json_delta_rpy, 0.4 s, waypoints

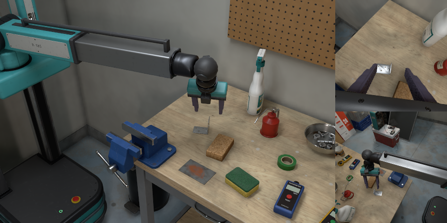R 841 298 119, -21 41 -89, 89 45 0, 77. Camera 1473 -664 944, -53 61 -59, 77 64 -2

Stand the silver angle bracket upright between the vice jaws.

{"arm": {"position": {"x": -6.6, "y": 12.1, "z": -47.3}, "grip": 0.29}}
